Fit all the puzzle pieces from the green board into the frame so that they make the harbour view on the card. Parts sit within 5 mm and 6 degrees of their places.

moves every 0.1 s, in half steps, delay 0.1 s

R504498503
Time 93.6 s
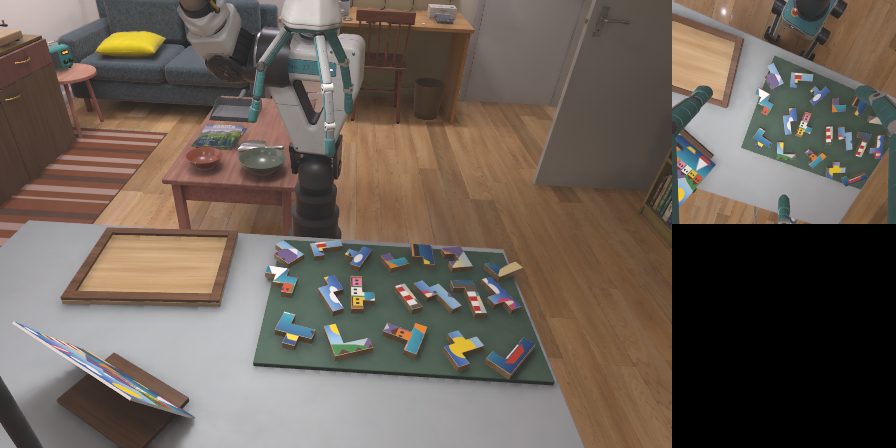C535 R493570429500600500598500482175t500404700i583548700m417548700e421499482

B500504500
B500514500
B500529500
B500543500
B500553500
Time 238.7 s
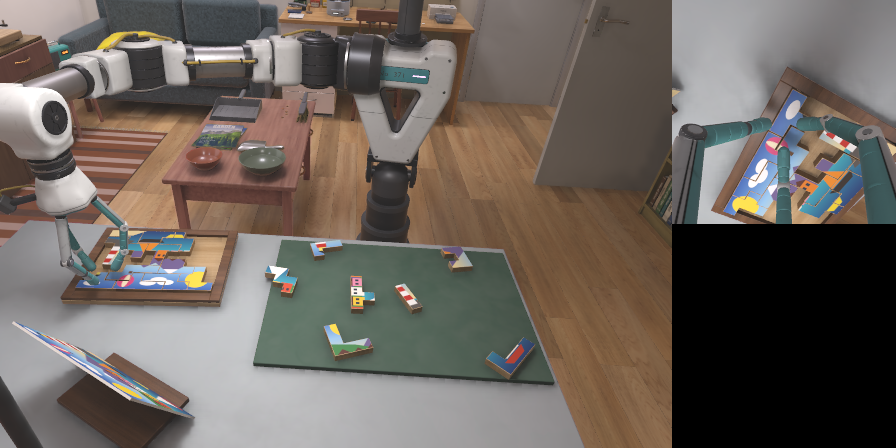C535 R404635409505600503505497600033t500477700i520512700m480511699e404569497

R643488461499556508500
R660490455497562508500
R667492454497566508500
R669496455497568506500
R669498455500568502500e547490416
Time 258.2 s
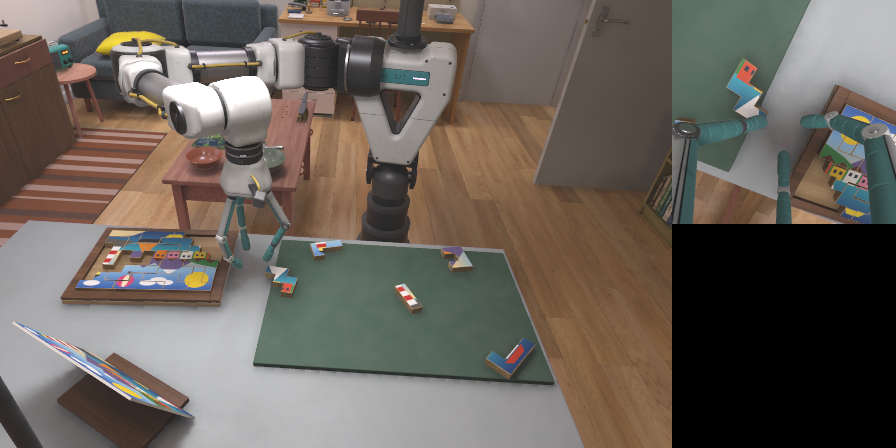C535 R471634421500600500402499520044t500471699i525514699m475514699e410569483

R598512470500556498500
R570520480500542500500
R548524487498528500500
R527520494
hold
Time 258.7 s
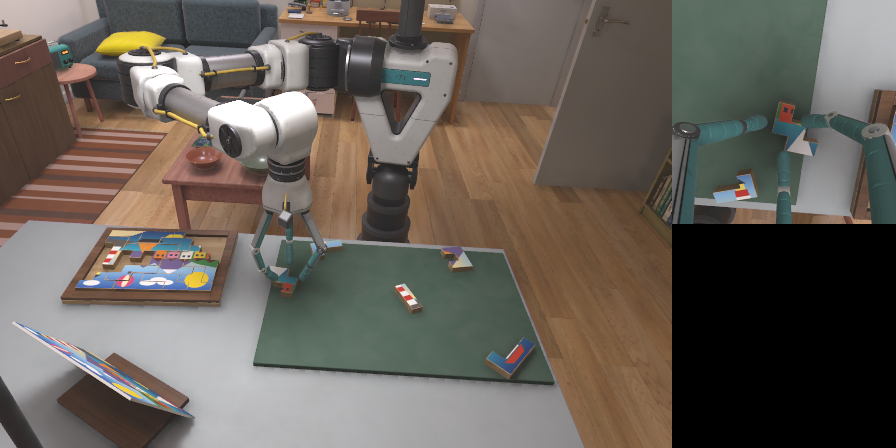C535 R485638416500600500411500546044t500471699i525514699m475514699e416569472

R506502501500502500500
hold
hold
hold
R502510502
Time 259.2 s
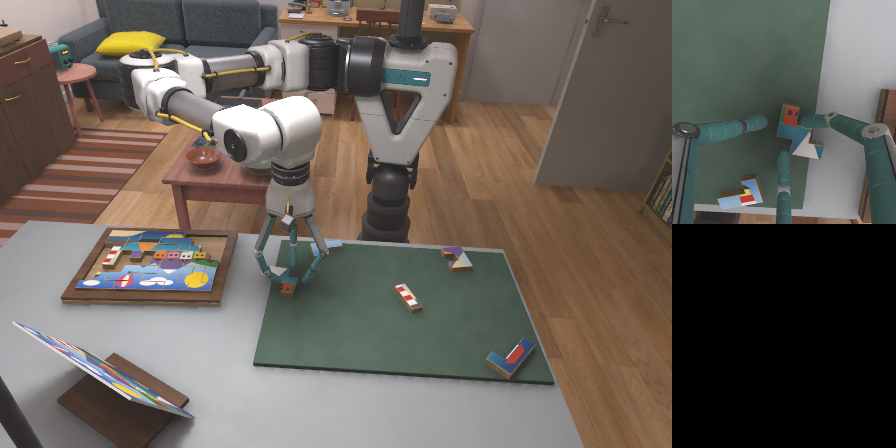C535 R486639416500600500412500548044t500471699i525514699m475514699e417570471

R502522502
R502528502
R502526502
hold
hold
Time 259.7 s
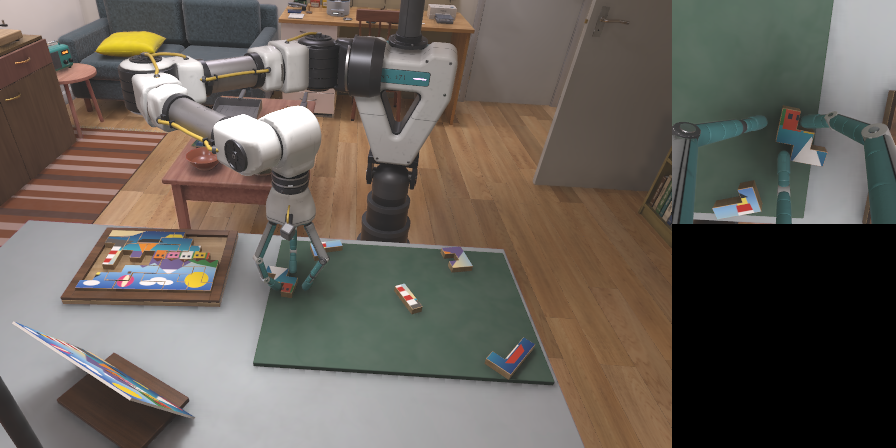C535 R486643416500600500412500548044t500471699i525514699m475514699e417572471

hold
Rt500502500i498499500m502499500
Rt500507500i493496500m507496500
Rt500511500i490494500m510495500
Rt500501500i498499500m501499500
Rt500502499i497498499m503499499
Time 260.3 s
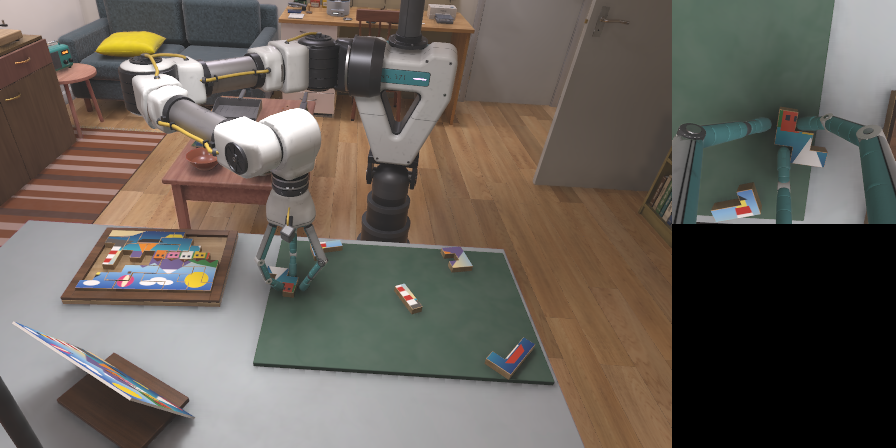C535 R486644416500600500412500548027t500480699i518510700m482510699e417572471

Rt500502500i496498499m504498499
Rt500504500
hold
hold
hold
R504484501
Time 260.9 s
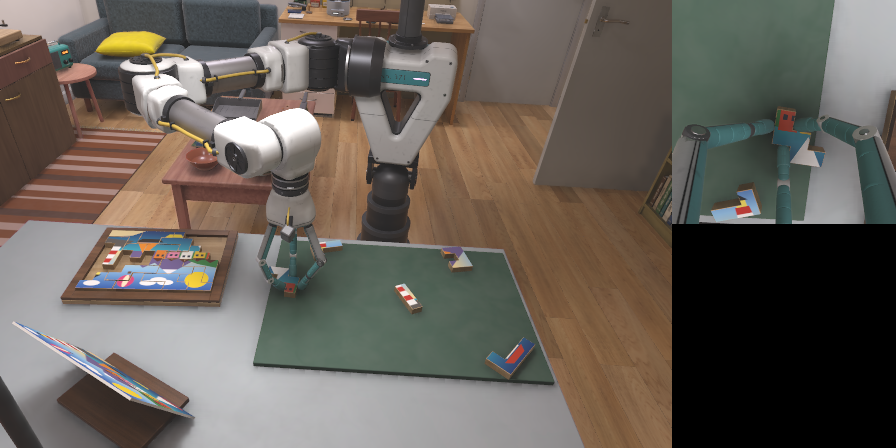C535 R486644416500600500412500548026t500481699i517509699m483509699e417572471

R502466502
R493448507500498500500
R478440515500496500500
R453446527500494500500
R429458540500490500500
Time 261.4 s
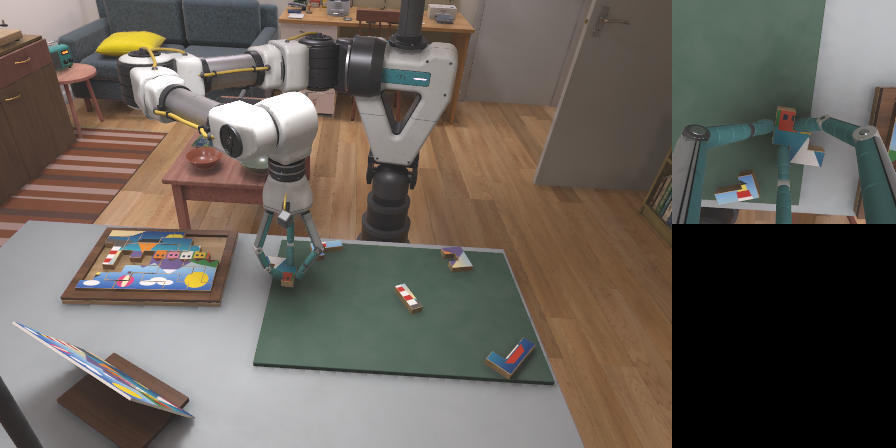C535 R484637417500600500412500547026t500481699i517509699m483509699e416570473

R403474554500486500500e442494601
R383486565500484500500
R374494572500482500500m503499499
R376502572500482502500
R390508562502484502500
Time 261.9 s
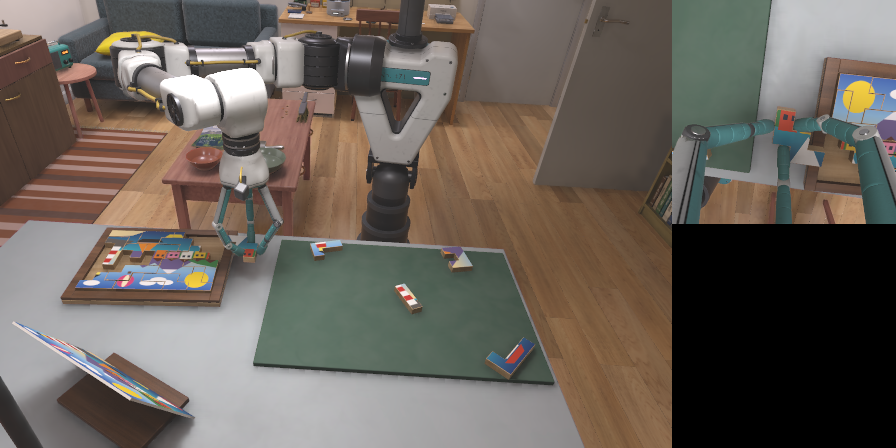C535 R460633429501600500407501537026t500481699i517509699m483509699e403569497

R409514551502486502500
R436524537
R458530526500494500500
R478524515m503500500
R491514509
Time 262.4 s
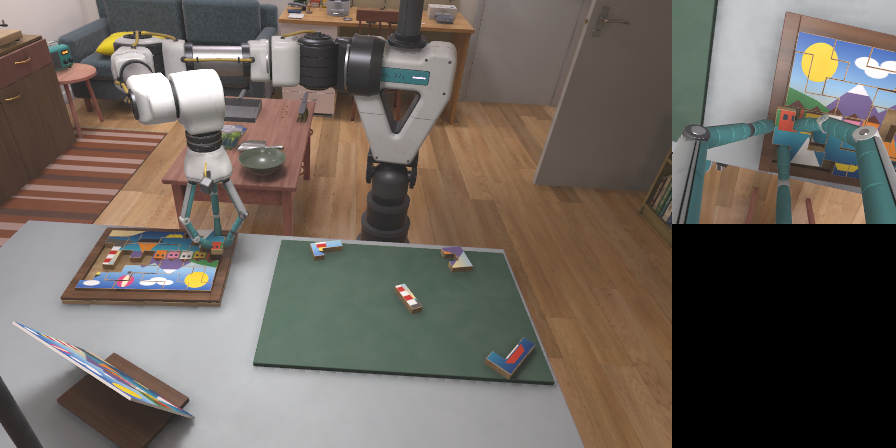C535 R447637436500600500405500531026t500481699i517509699m483509699e400572510

hold
hold
Rm503499499
hold
Ri496499499
R502502500500506500500
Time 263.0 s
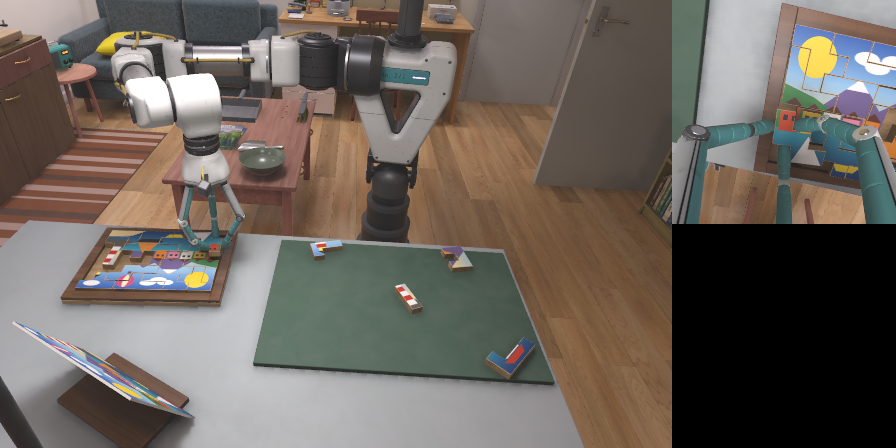C535 R446638437500600500405500530026t500481699i517509699m483510699e399572512

R502506500500510500500
R502510502500510500500
R502510502
R502506500
R500504500498500500500
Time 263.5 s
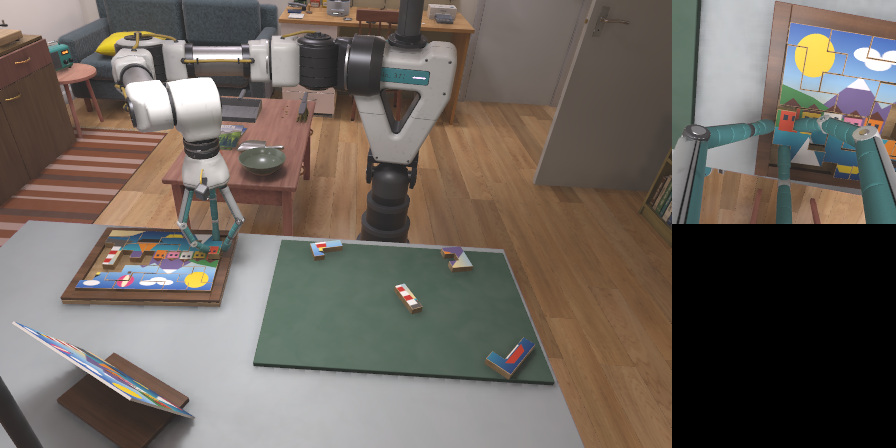C535 R446640437500600500406500535026t500481699i517509699m483510699e399573512

R501502504486500500500
R500502510472500500500
R502500514466500499500i497499499m504499499
R502502514470500500500i498499500m503499499
R503500509480500499500t500501500i499500500m501500500
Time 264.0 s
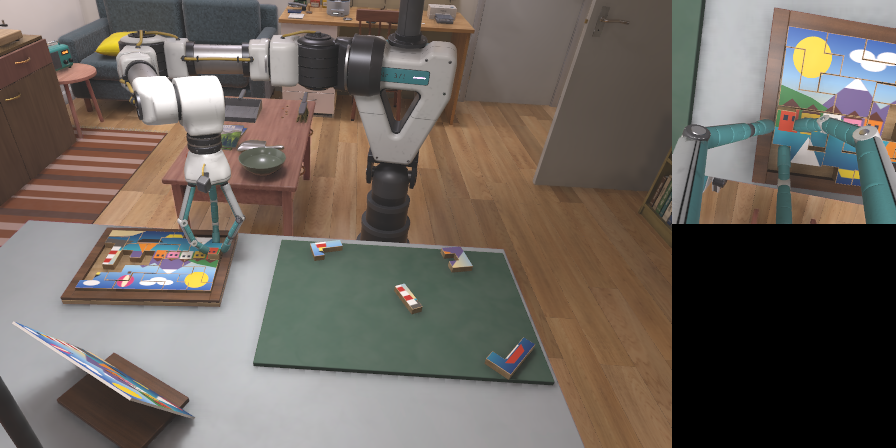C535 R446641437501599485406506534026t500481699i517509699m483510699e398574523

Rt500499500i500501500m499500500
Rt500498500i501501500m499501500
Rt500497500i502501500m498501500
hold
hold
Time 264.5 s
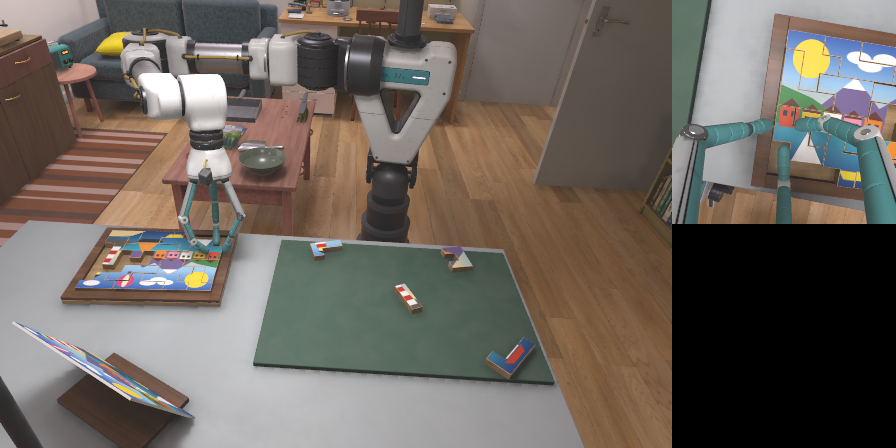C535 R446641437501598480406508534030t500478699i518511699m481511700e398574527

R502498498
R503498494
R503498494
hold
Ri501501500
hold
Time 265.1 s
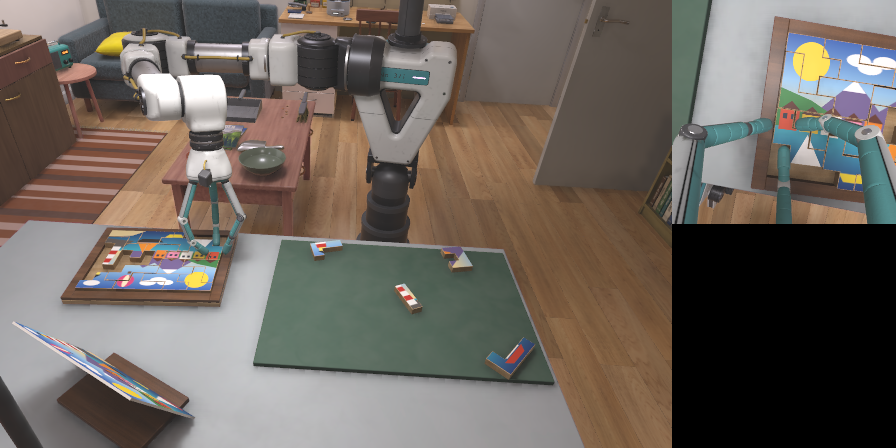C535 R446641437501598480406508534031t500478699i519511699m481511700e398574526

hold
R502484500t500497500i503502500m497502500
R504470501
R515460496504502501500i502501500
R529458492510502501500t500499500
R557466482516504500500e509482416
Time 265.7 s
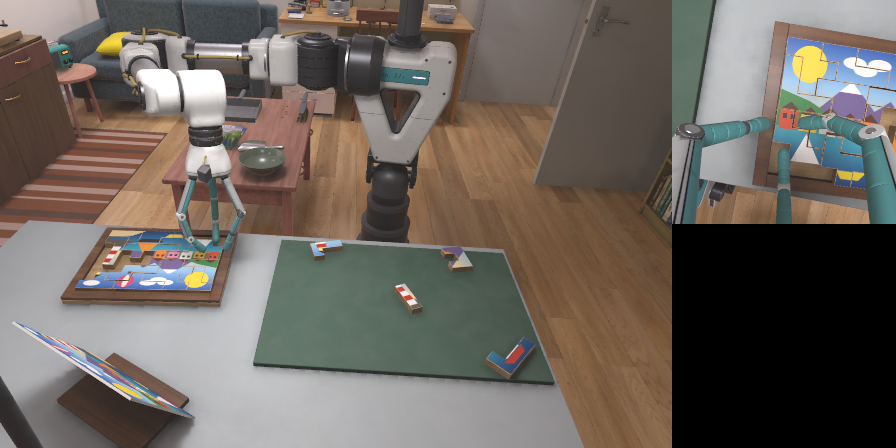C535 R446638436501598481406508534038t500475699i522513699m478513700e398573525

R583474474518506501500e517482387
R614482467518510501500e529480361
R637488460518512501500
R654492456518512501500
R663496454518512501500
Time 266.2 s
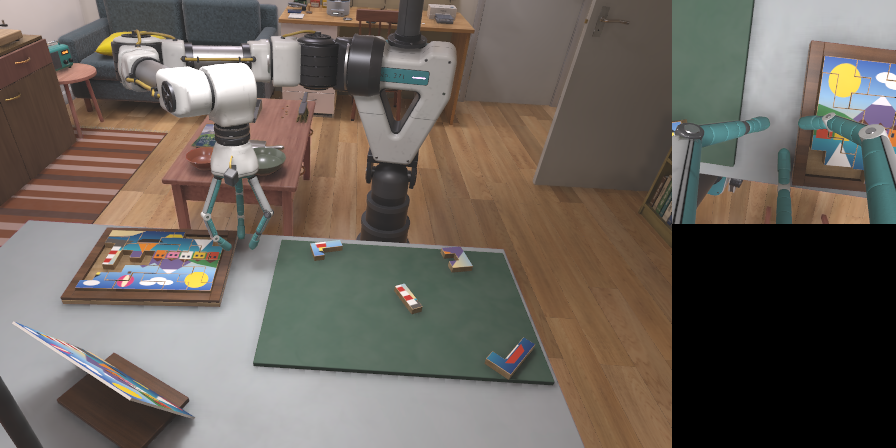C535 R462634432500600492408504539038t500475699i522513699m478513700e402570501

R664498456512514500500e584488343
R664498456506514499500
R662498458502514500500
R662498460500514500500
R664500460498514500500
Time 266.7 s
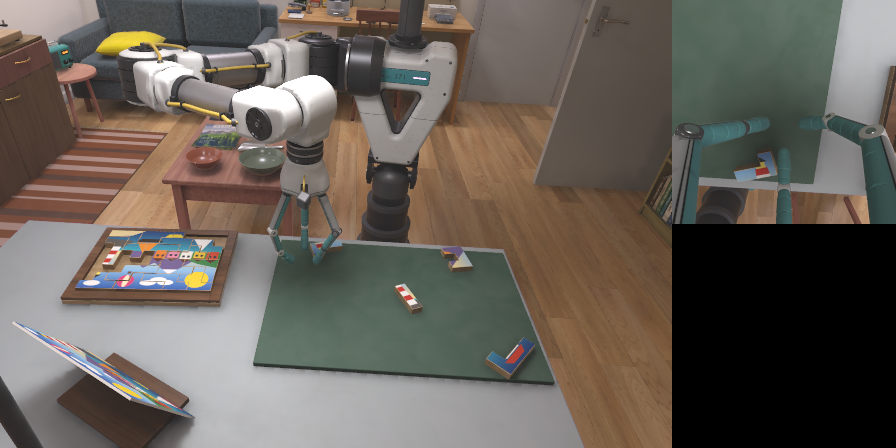C535 R497633422499600500413499549038t500475699i522513699m478513700e424567463

R662502460498514498500e621494397
R658504459498514498500e621494409
R649506462498512498500
R630508467498510500500
R607512474498510500500
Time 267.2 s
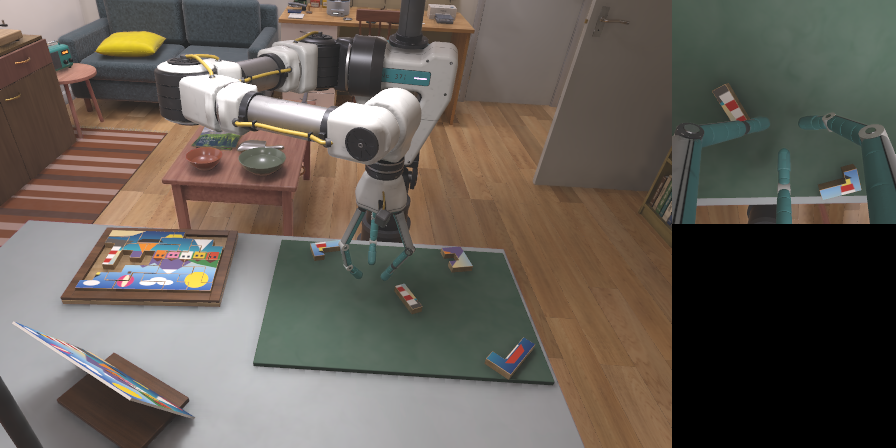C535 R525634414500600500417499556038t500475699i522513699m478513700e444566447

R578520481
R552526488
R529520494
hold
R506502501
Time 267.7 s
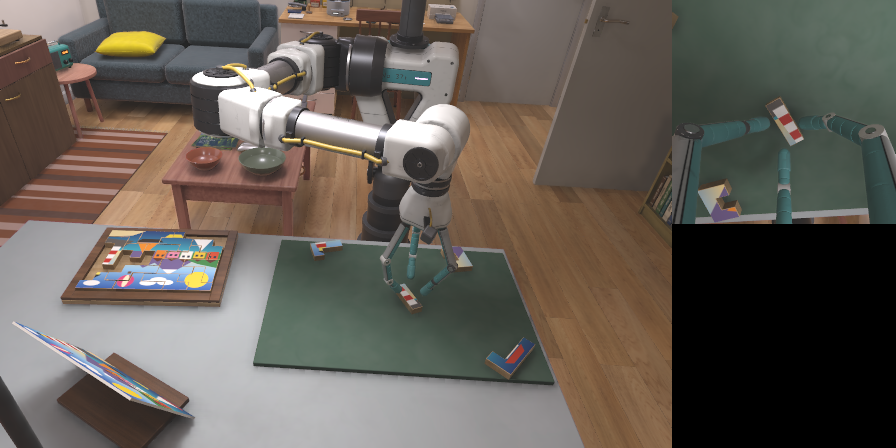C535 R541639410500600500420500560038t500475699i522513699m478513700e458567440

R504500503
hold
hold
R502510502
R502522502500502500500
R502528502
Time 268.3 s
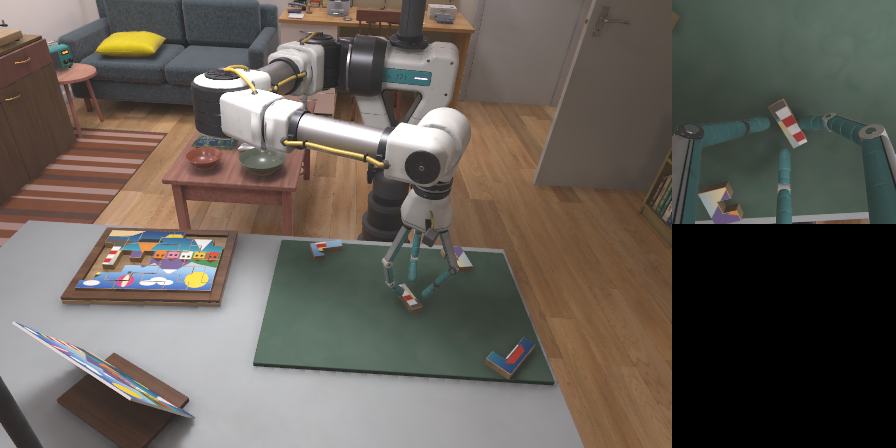C535 R541640410500600500420500560038t500475699i522513699m478513700e458568440

R502526502
R502516502
hold
hold
Rt500502500i498499500m503498500
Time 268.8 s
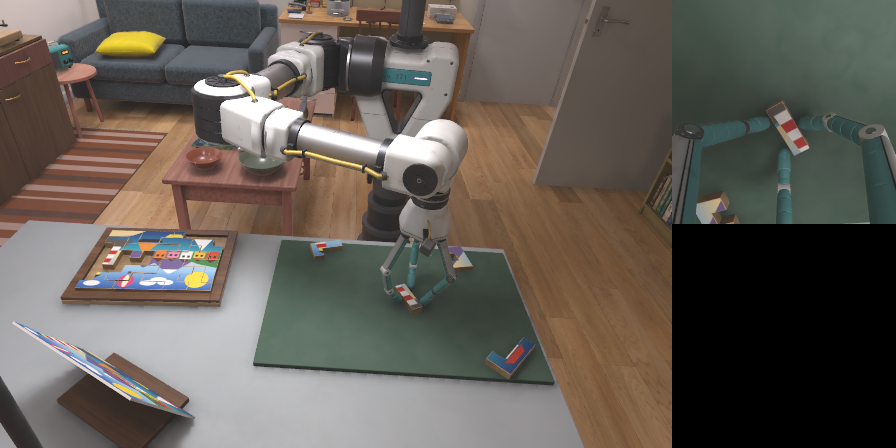C535 R541644410500600500420500560038t500475699i522513699m478513700e458570440

Rt500504500i496498500m505497500
Rt500504500i496498500
Rt500501500i499499500
Rt500502500i497498499m503498499
Ri496498499m504498499
Rt500503499i496498499
hold
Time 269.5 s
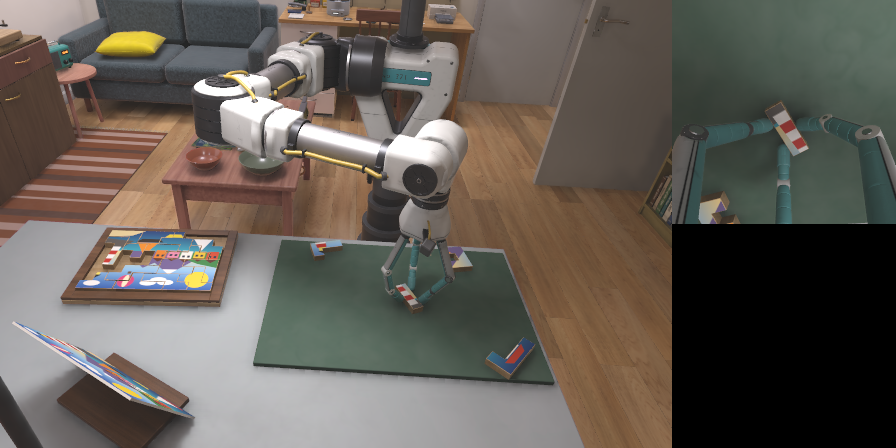C535 R541644410500600500420500560028t500479699i519511699m483509699e458570440

hold
R504484503
R502466502
R490448502500508500500
R473440506500518500500
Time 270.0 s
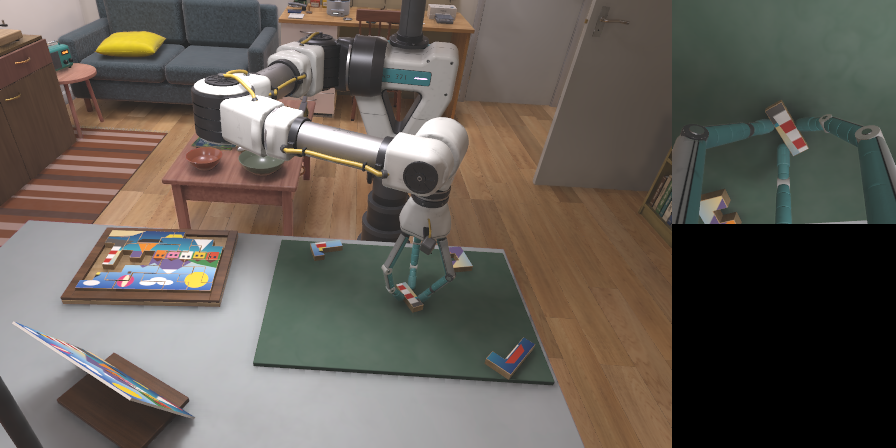C535 R541642410500600500420500560027t500480699i519511699m484509699e458569440

R446446510500538500500
R419456512500556500500
R388470518500576500500m503500499
R364480520502592500500
R347488524502604500500e376494587
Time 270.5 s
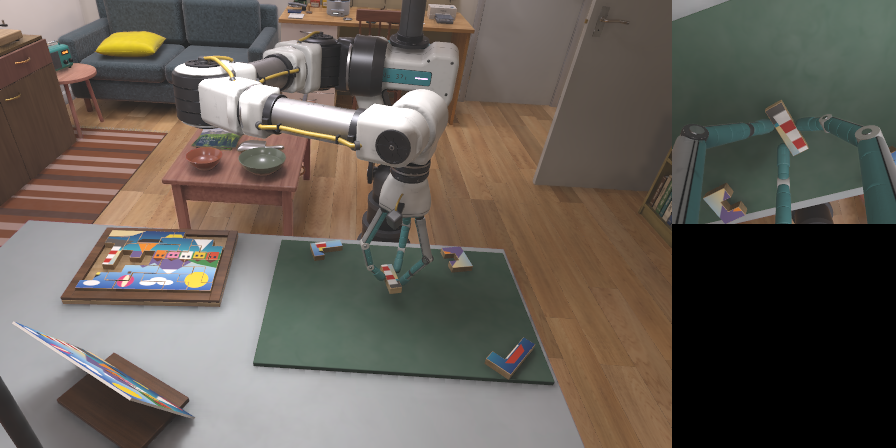C535 R527632412500600499444501583027t500480699i519511699m484508699e442565448

R339492524502610500500e378496597
R336494526502610502500e383498606
R338496526502610502500e392500611
R338496526502612502500
R339498524500612502500
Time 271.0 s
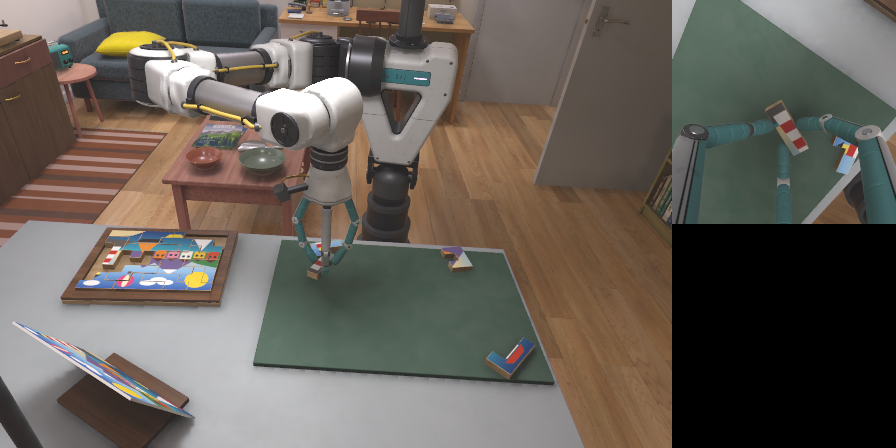C535 R494631416501600500515500599027t500480699i519511699m484508699e419564469

R339498524500612502500
R339498524500610502500
R339498524502610502500
R339498524502612500500
R338498526500612500500
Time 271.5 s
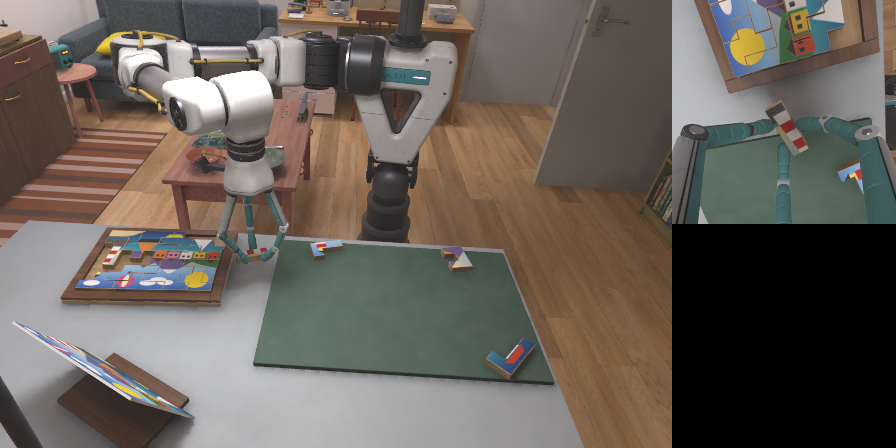C535 R462631421500600500580500560027t500480699i519511699m484508699e406567492

R336498526500612502500
R336498526500610502500e472508593
R337500524502610502500e477508586
R339500524500610502500e482506576
R339502524500610502500
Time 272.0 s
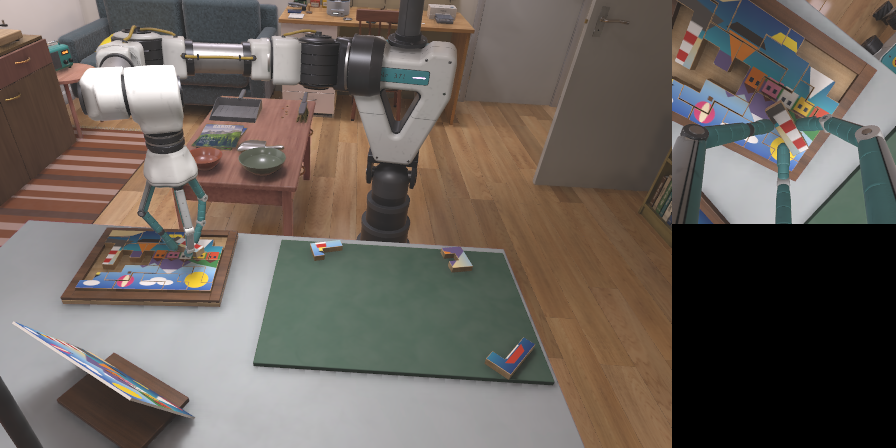C535 R429632425501600500599499488027t500480699i519511699m484508699e400568510

R343504525500608502500
R353506524500602502500
R371512521502588502500
R394516518500574502500
R425524513500554502500
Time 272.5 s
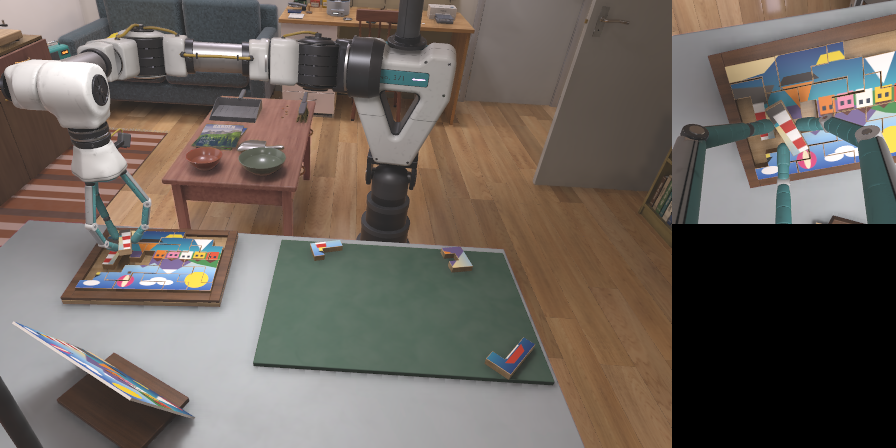C535 R399634429500600500568500427027t500480699i519511699m484508699e398570518

R450530509500536502500
R473524506
hold
hold
hold
